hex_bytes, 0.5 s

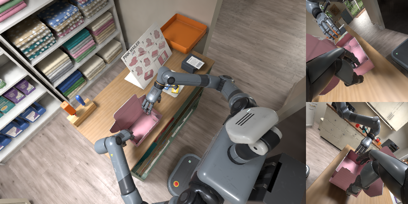R -53 954 481, -10 99 -13, -64 -17 -75, 90, tips 16 -7 123, 28 100 125, 6 100 125, -17 100 121. L -212 1024 285, -2 100 3, -65 1 -76, 34, tips 17 -22 124, 26 -72 124, 6 -72 124, -15 -72 121. Base. Camera 1970, -5 88 47, 100 6 0

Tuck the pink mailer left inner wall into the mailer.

80AC74A2A8F67FB7EE0FB8008008008008008008008008008008008008008008008008008009E1800800800800800800800800800800800800800800800
